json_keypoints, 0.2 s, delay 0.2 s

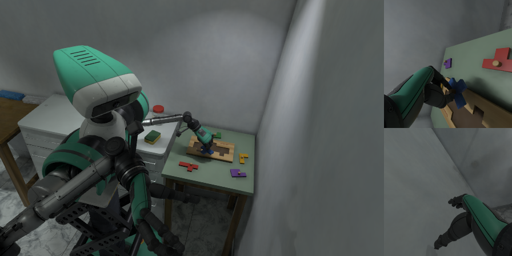R 405 -414 651, 97 -11 -23, -9 -99 8, 96, tips 15 -12 123, 21 106 124, 4 106 125, -13 107 122, -28 104 102. L 394 461 89, 30 32 -90, -80 60 -5, 2, tips 15 -33 124, 16 -56 126, 6 -44 65, -10 -41 58, -22 -41 52. Base. Camera 431 -704 1097, -9 79 -61, 98 18 8
{"right": {"points": [289.0, -400.6, 678.5, 410.3, -356.0, 646.0, 399.8, -471.1, 655.6], "thumb": [15.0, -11.9, 123.1], "index": [21.1, 105.6, 124.2], "middle": [3.9, 106.2, 125.3], "ring": [-12.5, 106.7, 121.6], "little": [-28.1, 104.4, 102.2]}, "left": {"points": [358.7, 421.9, 196.3, 385.5, 467.5, 88.0, 403.3, 454.0, 89.1], "thumb": [14.8, -32.7, 124.3], "index": [16.0, -56.3, 125.6], "middle": [6.4, -43.9, 64.6], "ring": [-9.5, -40.9, 57.5], "little": [-21.5, -40.6, 52.2]}, "base": [0.0, 0.0, 0.000]}

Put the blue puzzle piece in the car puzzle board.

{"right": {"points": [289.3, -400.7, 678.5, 410.6, -356.1, 645.9, 400.1, -471.2, 655.6]}, "left": {"points": [345.2, 456.8, 194.4, 350.7, 508.4, 85.8, 370.4, 505.4, 87.2], "thumb": [16.0, -44.2, 121.1], "index": [18.1, -45.5, 122.2], "middle": [6.3, -44.3, 63.5], "ring": [-10.1, -42.1, 56.2], "little": [-21.4, -41.1, 51.7]}}
